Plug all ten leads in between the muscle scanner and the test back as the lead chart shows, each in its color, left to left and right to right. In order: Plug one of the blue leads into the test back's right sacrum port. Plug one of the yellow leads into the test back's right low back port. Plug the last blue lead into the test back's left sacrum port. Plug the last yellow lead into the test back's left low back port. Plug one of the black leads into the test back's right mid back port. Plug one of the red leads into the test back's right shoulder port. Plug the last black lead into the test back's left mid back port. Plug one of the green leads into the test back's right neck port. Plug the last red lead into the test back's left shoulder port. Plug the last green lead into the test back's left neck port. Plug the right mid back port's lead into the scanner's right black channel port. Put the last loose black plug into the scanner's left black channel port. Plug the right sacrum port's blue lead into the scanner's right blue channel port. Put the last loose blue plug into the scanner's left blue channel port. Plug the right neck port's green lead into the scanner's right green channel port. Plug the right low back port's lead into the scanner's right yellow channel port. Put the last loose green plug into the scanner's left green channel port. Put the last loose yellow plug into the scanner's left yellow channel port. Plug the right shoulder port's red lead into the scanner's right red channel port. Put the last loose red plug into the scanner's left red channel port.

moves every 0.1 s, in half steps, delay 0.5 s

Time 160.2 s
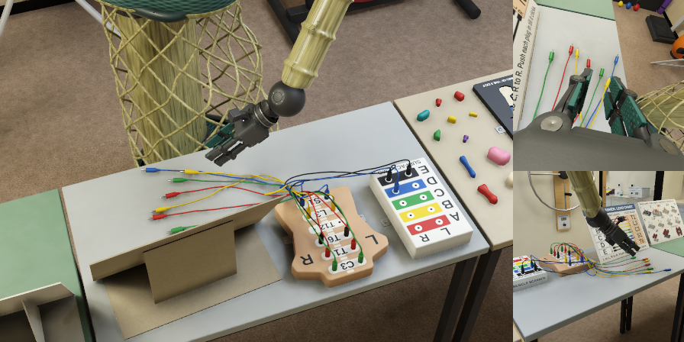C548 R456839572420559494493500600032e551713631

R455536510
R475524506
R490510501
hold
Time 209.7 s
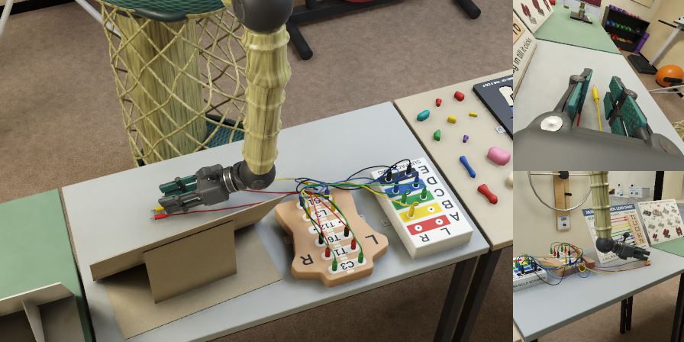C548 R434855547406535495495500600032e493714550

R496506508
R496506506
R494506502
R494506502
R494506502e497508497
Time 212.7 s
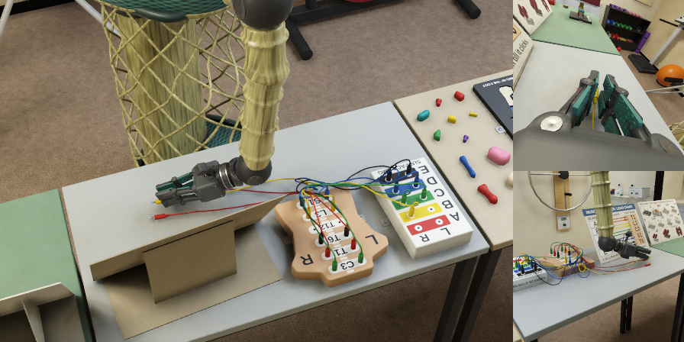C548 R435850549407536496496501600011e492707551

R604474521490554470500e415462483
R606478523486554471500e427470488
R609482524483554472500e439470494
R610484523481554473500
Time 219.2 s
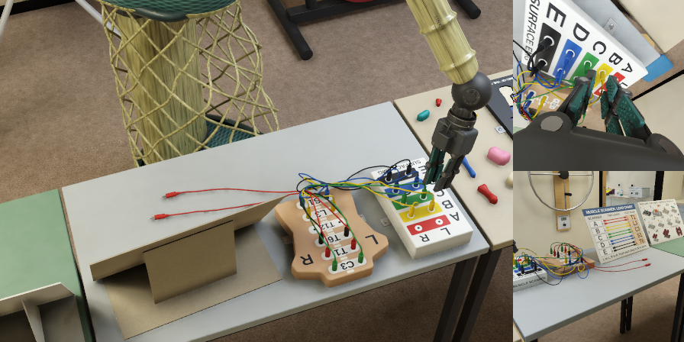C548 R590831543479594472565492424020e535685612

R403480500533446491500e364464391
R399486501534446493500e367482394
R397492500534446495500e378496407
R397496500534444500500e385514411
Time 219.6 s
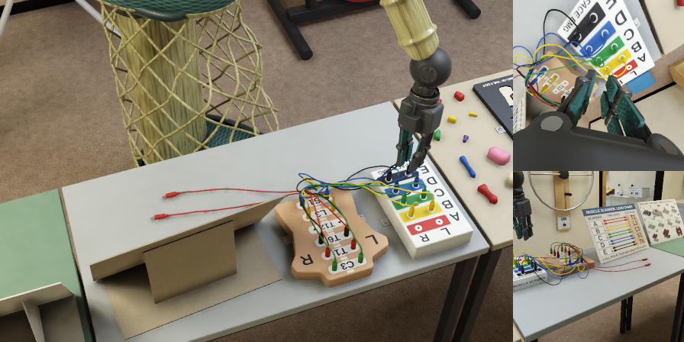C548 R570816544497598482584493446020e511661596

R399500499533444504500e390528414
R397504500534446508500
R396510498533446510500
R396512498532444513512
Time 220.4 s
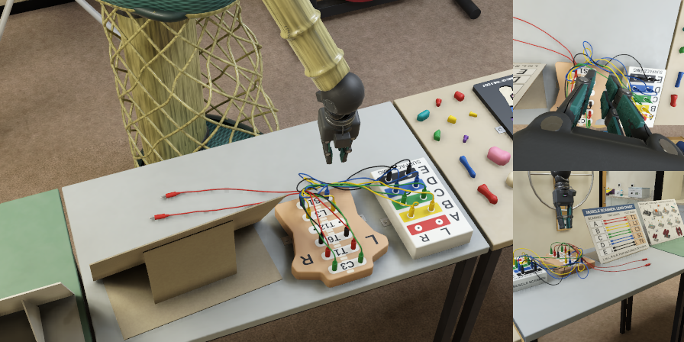C548 R527812544496595531597497523020e461662559

R398530497521446527500
R400532497518444530500
R403536498514444531500
R405538497510444532500e575536510
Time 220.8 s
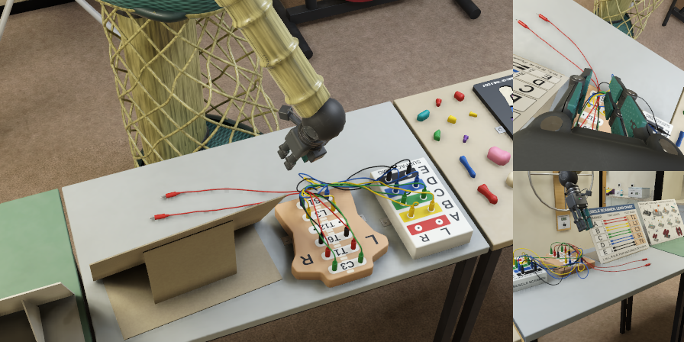C548 R504815543469585543580498561032e458670552

R405542497509444533500e585542515
R408548496507442534500e597550521
R412552495502442533500e608562528
R415556496498446532500e611576531
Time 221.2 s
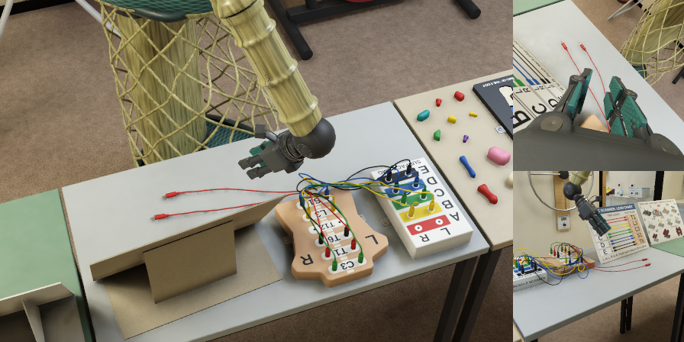C548 R482822543438570536549499587032e468676552

R413566497496456527500e596592524
R411572497497468518500e571598513
R422570498499482509500e534586495
R439562499
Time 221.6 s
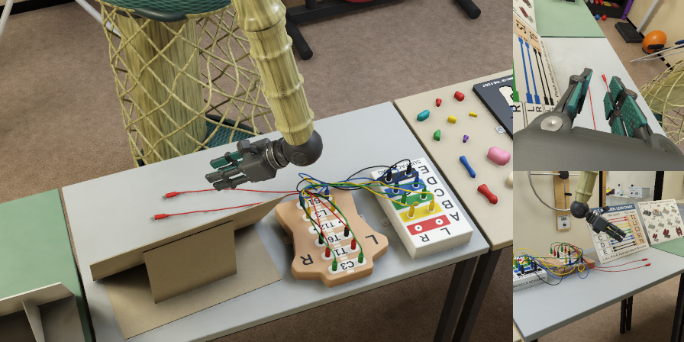C548 R462831542414550508509500600032e487687556

R456548500
R470532499
R485514500
R496504501
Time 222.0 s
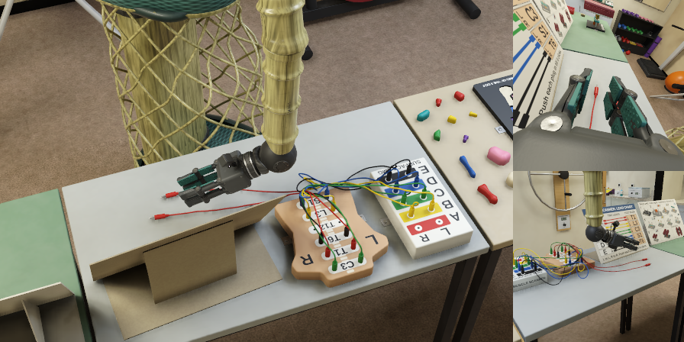C548 R443846542408535482480500598032e502707558

hold
hold
R500500500500500500488
R497502503500502500500
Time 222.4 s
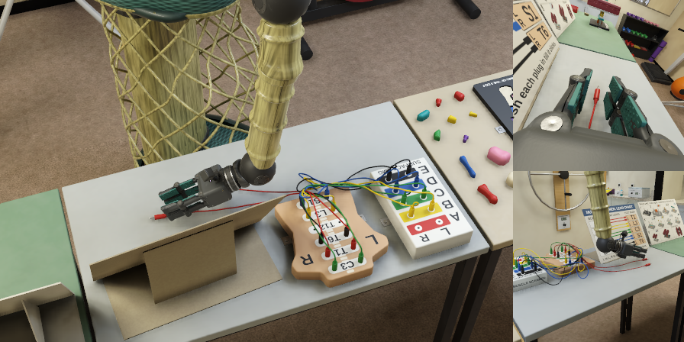C548 R434855541408534480479500598032e502715556

R494504506500504500500
R493506504
R492508502
R492508502
R494508500
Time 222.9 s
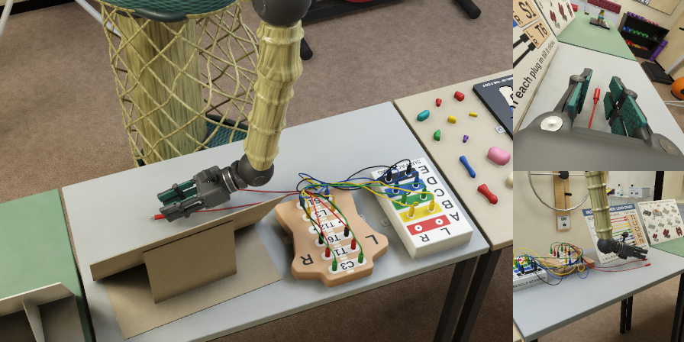C548 R434856541408535480479500598029e502715556

R494508500
R494508500e494508494
R494508500e494508494
R494508500e494508494
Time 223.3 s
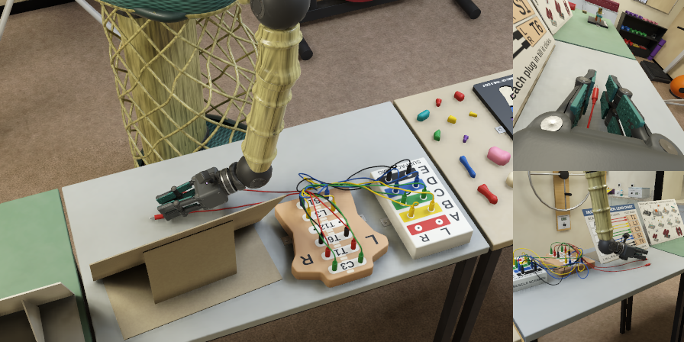C548 R432857542408535482481500598020e501717555

R494508502e499512498
R501498502
hold
R500500500
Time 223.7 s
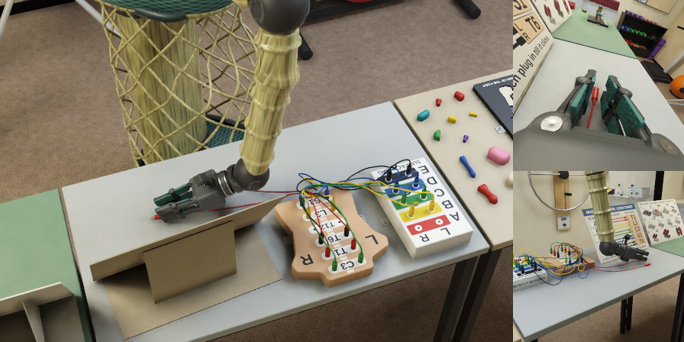C548 R431859542408535482481500598020e501719554

hold
hold
hold
R500500500500500500480
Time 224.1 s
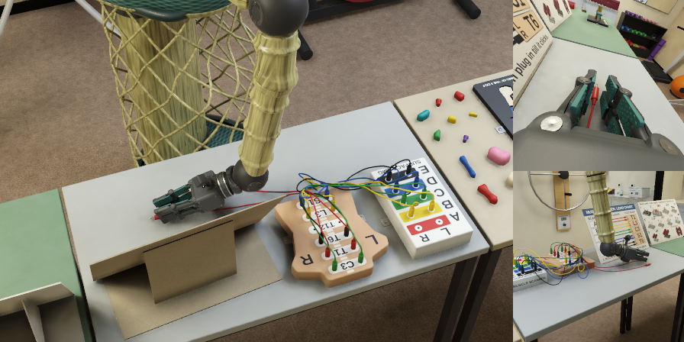C548 R431859542408535482481500598020e501720554

hold
hold
hold
R501494502
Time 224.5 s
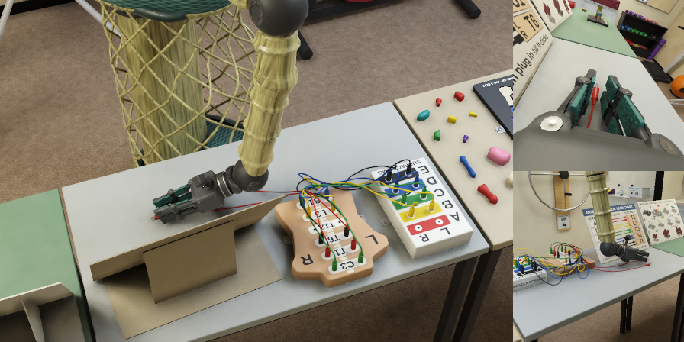C548 R431860542408535482481500598020e501720554

R504472501
R513448502499500498500
R535428503501500496500e487414511
R557418507503500489500
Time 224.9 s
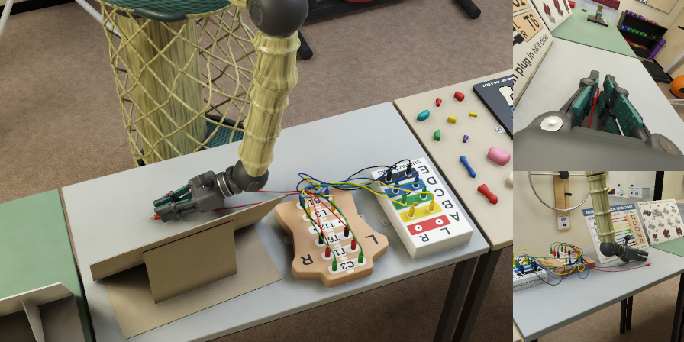C548 R431860542408535482481500598011e501720554

R583424509505502477500
R602438516506502467500e449378518
R612452523507502462500e439392513
R618462527508502460500e438410510
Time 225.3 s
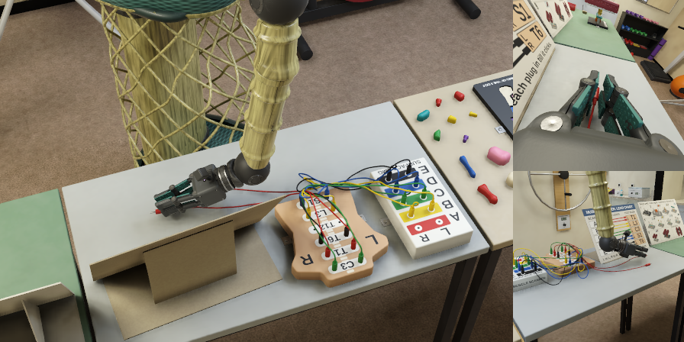C548 R434850542409537482480500598011e500708556

R622472528510502459500e439428507
R625478529509502457500e442446502
R625484529507502458500e444460497
R626486526507500458500e449472491
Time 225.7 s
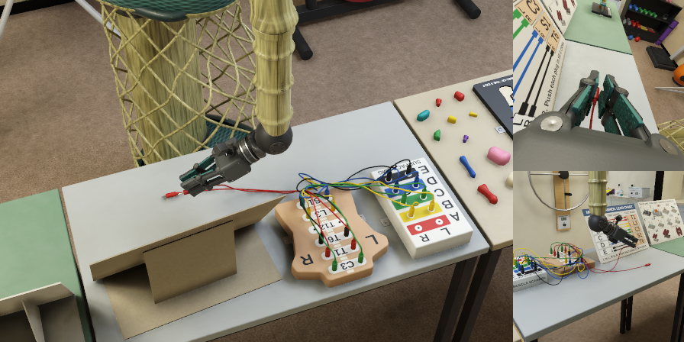C548 R456836545420557484481501598011e490682560

R627488522509500457500e454484488
R631490515509502457500e459494484
R630494506509502457500e461506477
R631496496507500456500e462516472
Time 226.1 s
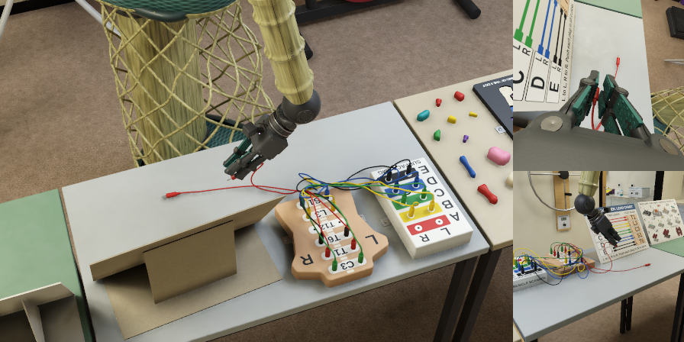C548 R483830551441580489482501598011e478669561

R629498482507500456500
R626500468509502455500
R621502452509502455500e457552453
R615506440507500456500e456566447
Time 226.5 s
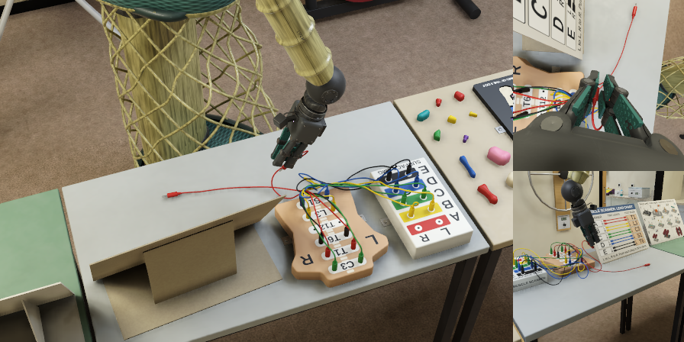C548 R511828555468595494483500598011e470667559

R609510429507500456500
R603514423507502458500
R600520419505502463500
R593528424503502472500e497600463
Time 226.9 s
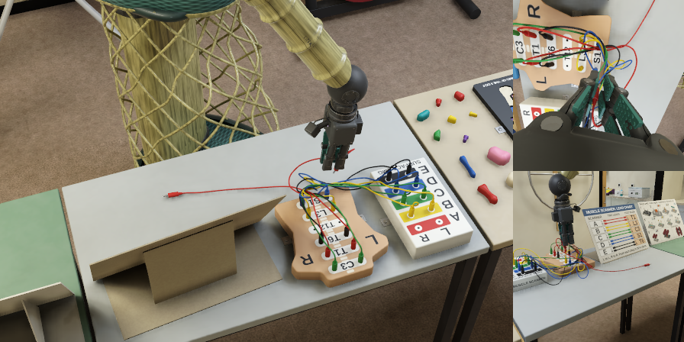C548 R539827548499600500483500599011e463675551

R579542439
R559550454
R536550476499500496500
R516542491
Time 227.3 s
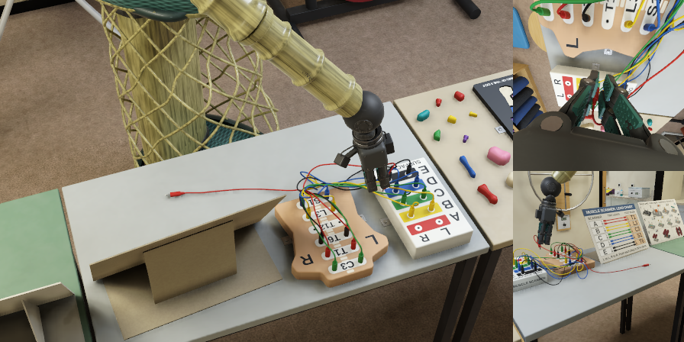C548 R562830532528596505483500599011e457693541

R503524497
hold
R499504503
R499502503
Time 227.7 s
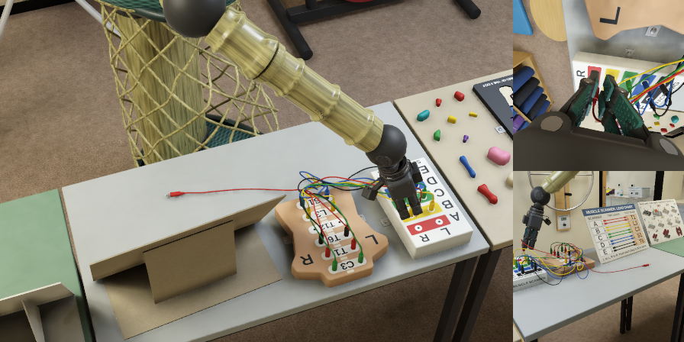C548 R575839522533594506484499599011e463709538

hold
hold
R498502501498500501500
R497506499497500499500
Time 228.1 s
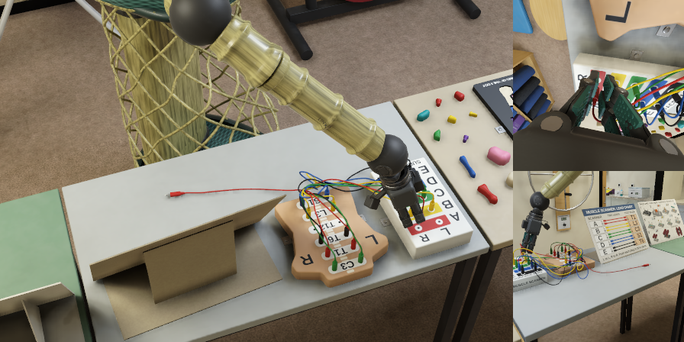C548 R576843521534594506484500599011e465711538

R500508500497500497500
R500510500
R500510500
R501508502
R499508503
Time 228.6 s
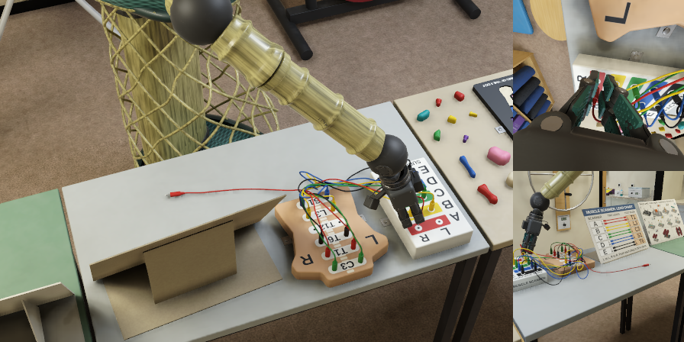C548 R576843521535594505484501599011e465711538

R499510503
R501514502
R501514502501500502500
R501514502
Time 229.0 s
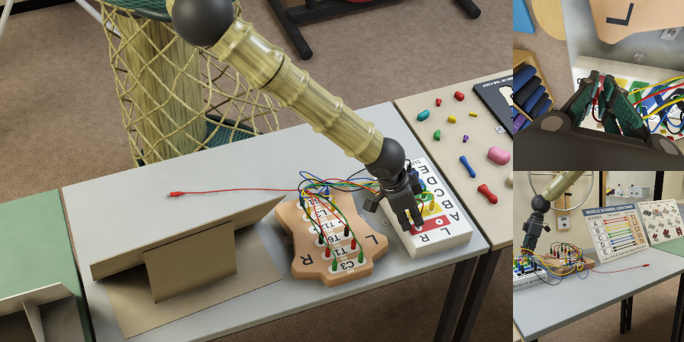C548 R576846521536593504484502599011e466712538

R499518503
R499520503
R499520503
R500500500500500500500
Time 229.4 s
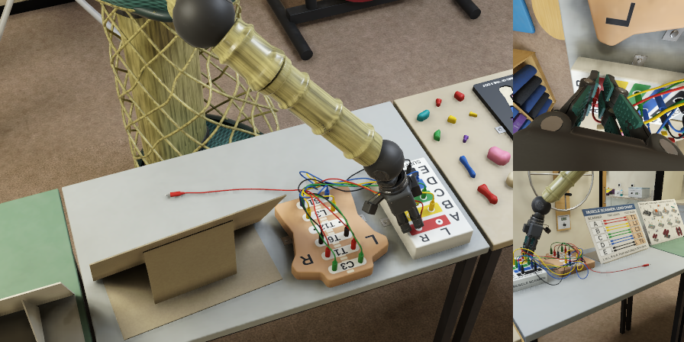C548 R576847521536593504484502599011e466713538

R501500502501500502500
R501500502
hold
hold
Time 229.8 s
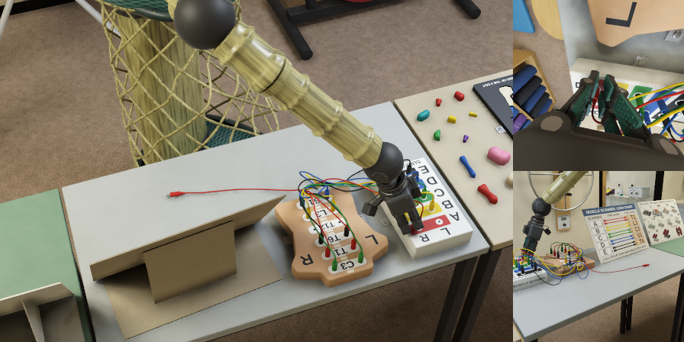C548 R576848521537593504484502599011e466714537

hold
R499500503501500502514
R499500503501500502509
hold
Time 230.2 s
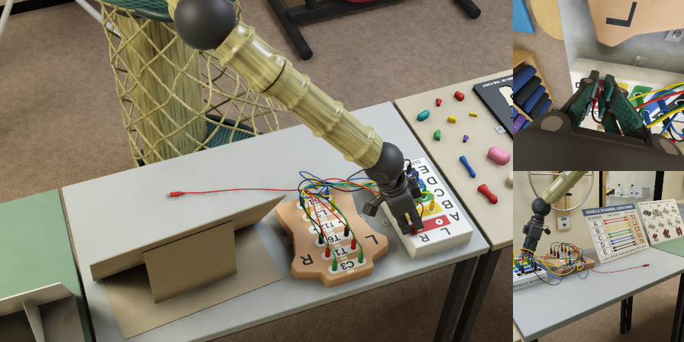C548 R576848521536593504484502599011e466714538

hold
R499496503
R488482502
R473464500
R451446505
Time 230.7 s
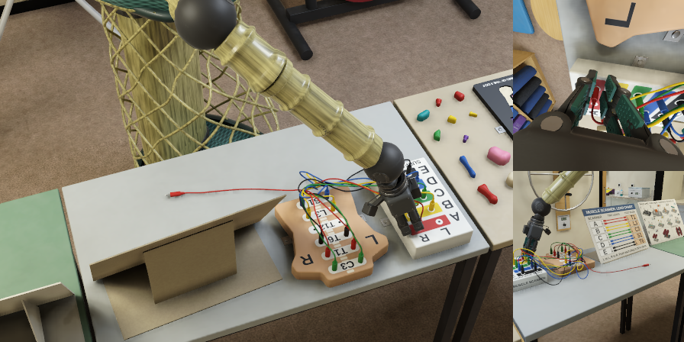C548 R575848521536593504484502599021e467714538

R430438512499500504500
R412438520497500516500e446422509
R400446528497500528500e467414521
R393460533496500539500e496412533
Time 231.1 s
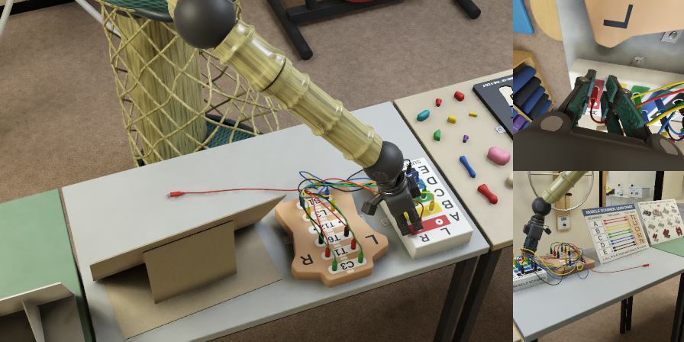C548 R574846521536593504484502599020e463710537

R387472534493500549500e519416540
R384482537491500551500
R382492538493500551500
R382500538494500552500e555456539
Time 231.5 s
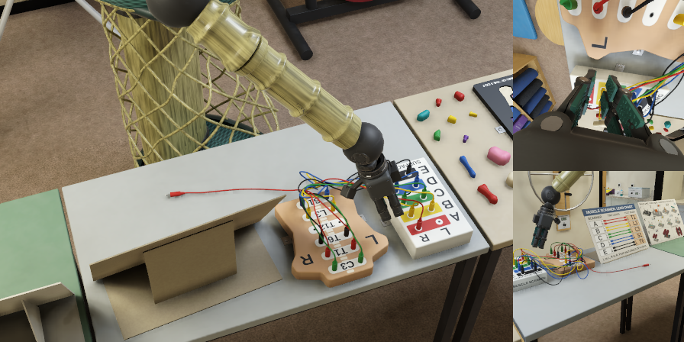C548 R557833524529596503484502599020e452693539

R384504537492500553512e563468539
R385510539492500553500e574480539
R385514541492500553500e579494537
R385518539491500551500e584508534
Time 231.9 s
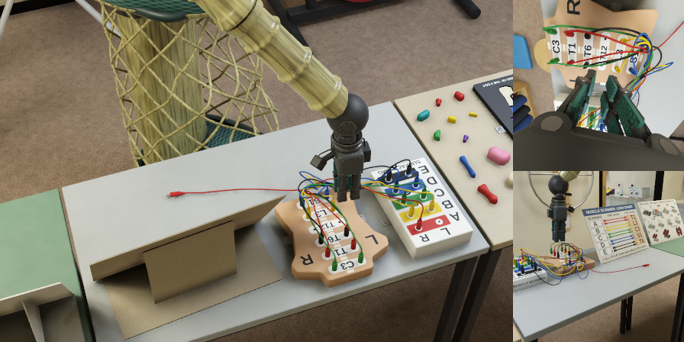C548 R532828532497600497483502599020e457677548

R386522539491500551500e590522530
R386526539491500551500e595540526
R388530538491500551500e596556524
R390534538491500551500e597576521
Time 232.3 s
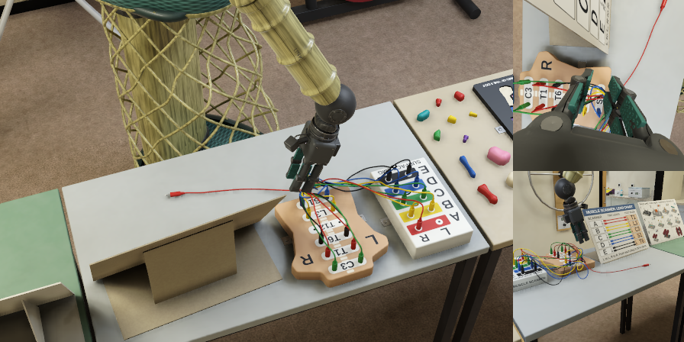C548 R506829540461592492483501599032e471672556

R393540534491500549500e593596516
R395546534491500545500
R399552531494500540500
R411552524497500524500e539600496
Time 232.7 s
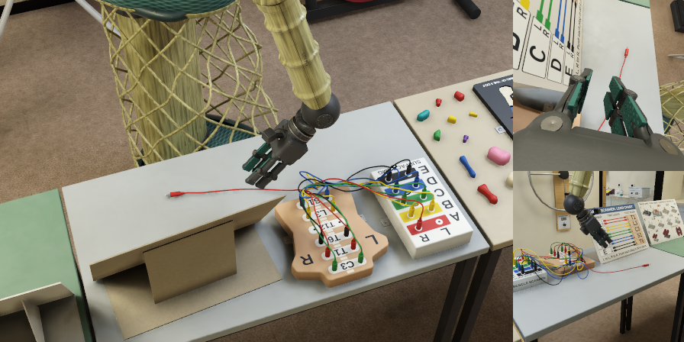C548 R481834548430571487482501598032e490679562

R428550519499500509500e513574487
R447542513e502552487
R465532507
R484518503
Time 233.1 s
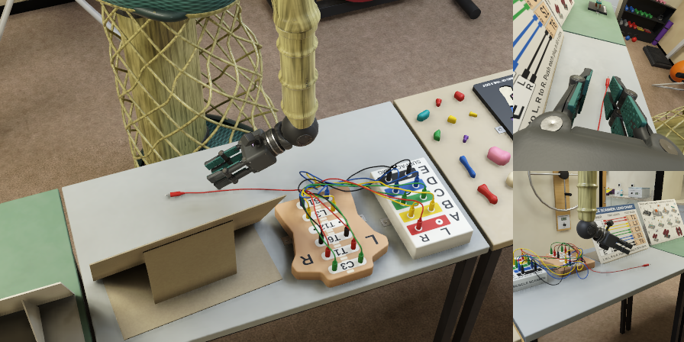C548 R458844556411542483482501598032e508702564

R496506501
hold
hold
R501500502500502500488
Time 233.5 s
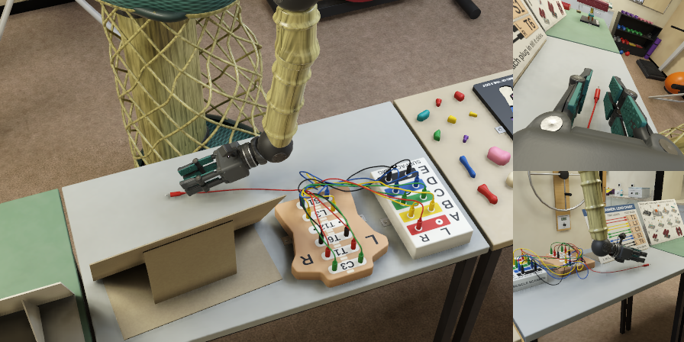C548 R443854559408535483482500598032e509714562

R497502503
R493504504500504500500
R491506505500506500500
R492508502
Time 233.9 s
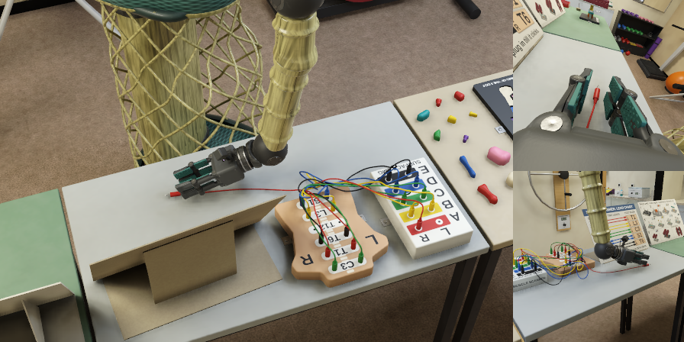C548 R442855559408535483482500598032e510715562

R494508500
R496508499
R494508500
R494508500
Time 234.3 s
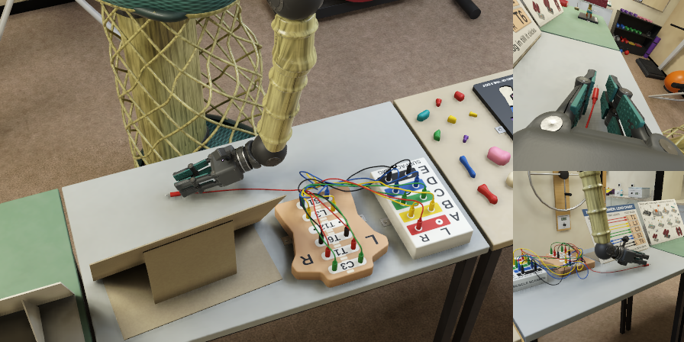C548 R441856560407535485484500599020e508716561

R494508500
R494508502
R494508502
R500500500
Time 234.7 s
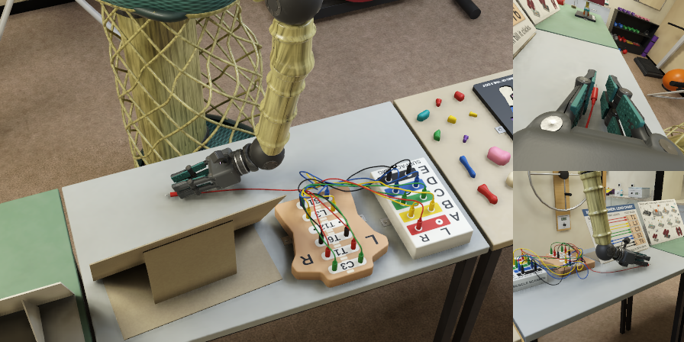C548 R440858560407535486485500599020e508718560

hold
hold
hold
hold
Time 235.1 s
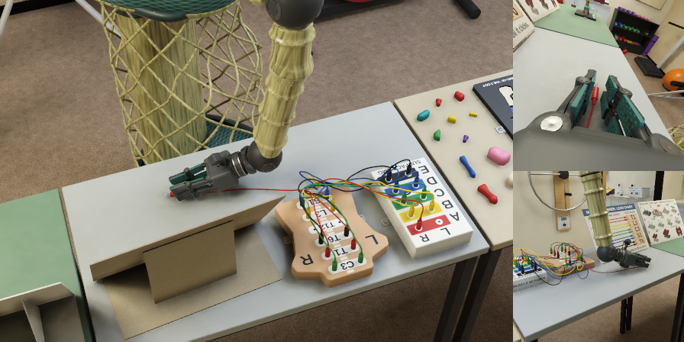C548 R439860560407535486485500599020e508720560

hold
R501500502500500500480
hold
hold
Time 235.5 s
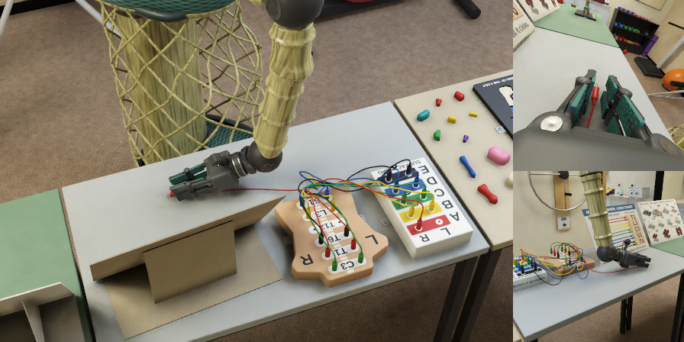C548 R439860560407535486485500599020e508720560

hold
R500496500
R503478501
R509454501
R527432500499504498500e482422504
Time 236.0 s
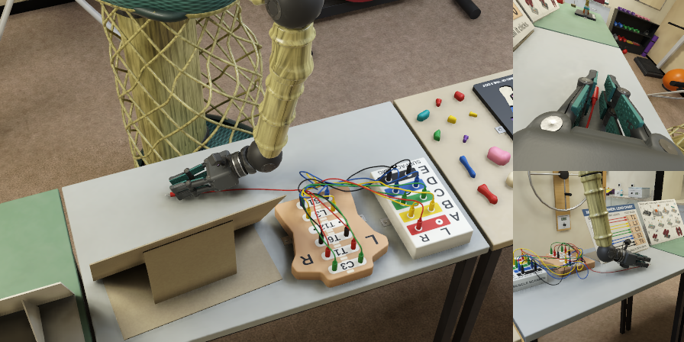C548 R439860560407535486485500599011e508720560

R546418500500512494500e465402501
R568422501501528485500e430388485
R585432504501542477500e398392470
R595444507499552471500e388410467
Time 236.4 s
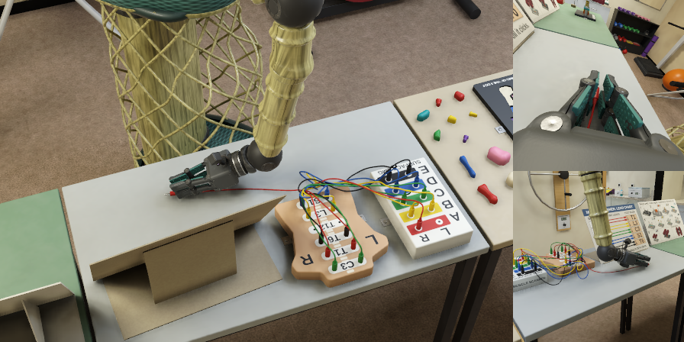C548 R439857560407535486485500599011e508714561

R600456510496556468500e393432469
R605464512492556469500e403450473
R607472514490556470500
R610478515486554469500
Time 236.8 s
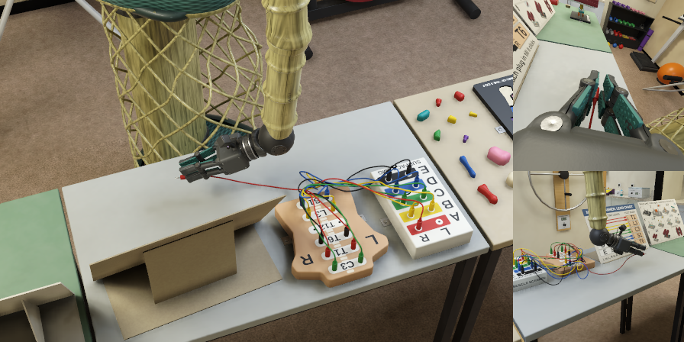C548 R451840560410543499499501600011e494691558

R610480515483556472500
R613482512481556473500e453474496
R612484510479556473500e465476501
R612488508476556476500e487472513
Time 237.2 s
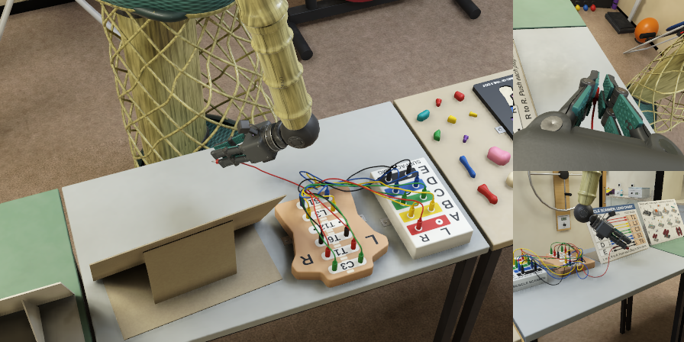C548 R474830562428563529539502592011e474679553

R613490506472556479500e510468524
R614490503469556483500e531466536
R614490501468556487500
R612494495467556490500
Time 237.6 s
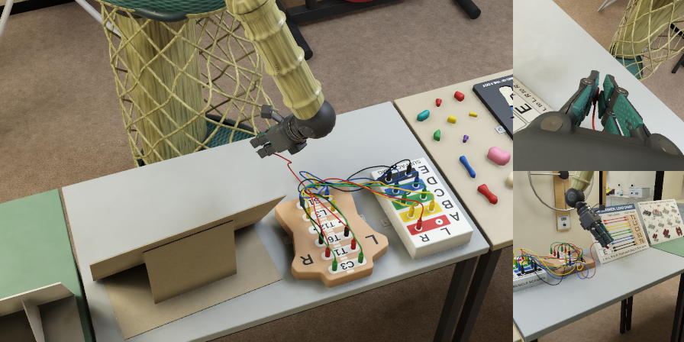C548 R498826565458580542573501569011e466672554

R611496487466554492500
R611496479467554496500
R608498471466556498500e612490598
R605500462465556503500e610506595
